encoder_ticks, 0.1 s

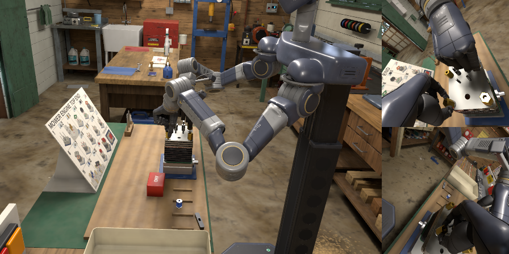R joints 38 64 -69 103 88 -84 -32, 402 -45 196, 0 -1 -100, -2 100 -1, 5, tips 14 33 124, 16 62 125, 6 44 69, -10 40 61, -21 39 55. L joints 32 62 -63 95 72 -81 -16, 485 40 197, 1 1 -100, -38 92 1, 4, tips 15 -34 124, 16 -61 125, 6 -44 69, -10 -40 61, -21 -39 55. Torso joints 642. Base. Camera 456 1158 722, -4 -91 -41, -100 2 6
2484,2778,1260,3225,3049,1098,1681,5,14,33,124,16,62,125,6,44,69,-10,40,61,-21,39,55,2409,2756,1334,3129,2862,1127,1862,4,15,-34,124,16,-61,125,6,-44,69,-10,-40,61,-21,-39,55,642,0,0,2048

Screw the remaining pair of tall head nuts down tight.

2527,2750,1225,3359,2838,1146,2044,0,17,44,121,18,50,122,6,44,66,-10,41,58,-21,39,53,2350,2796,1364,2973,3045,1039,1506,0,17,-50,118,19,-42,118,6,-44,66,-10,-40,58,-21,-39,53,642,0,0,2048
